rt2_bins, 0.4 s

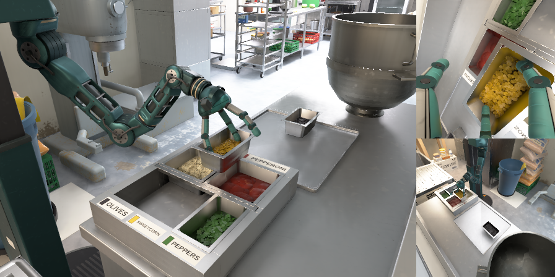R 264 -568 1037, 0 -57 -82, 1 82 -57, 136, tips 0 -83 152, 63 37 156, -64 37 156. Base. Camera -396 -981 1446, 71 54 -46, 60 -80 -1

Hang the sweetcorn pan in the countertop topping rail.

0 128 128 128 128 128 128 0 128 128 128 128 128 128 128 128 128 47 128 128
